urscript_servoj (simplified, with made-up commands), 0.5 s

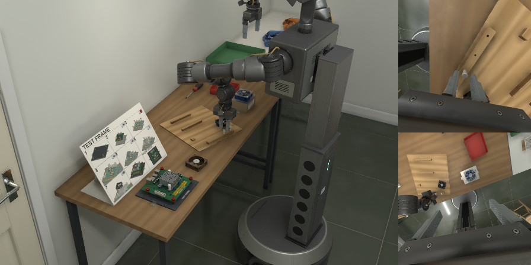R joints 154 11 -121 121 -42 46 -158, 376 -90 489, 0 0 -100, 0 -100 0, 110. L joints 79 23 -119 124 -67 -26 103, 342 179 62, 0 0 -100, 100 9 0, 26. Torso joints 854. Base. Camera -740 1876 1400, 49 -67 -56, -80 -59 1
right: servoj([2.6901, 0.2003, -2.1170, 2.1155, -0.7308, 0.7991, -2.7539])
right: rq_move(0)
left: servoj([1.3739, 0.4024, -2.0701, 2.1597, -1.1746, -0.4607, 1.8036])
left: rq_move(194)
set_torso([0.854])
set_base([0.000, 0.000, 0.0000])

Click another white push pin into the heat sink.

left: servoj([1.3412, 0.4034, -2.0770, 2.1269, -1.1578, -0.4927, 1.7691])
set_base([0.000, 0.000, -0.0002])
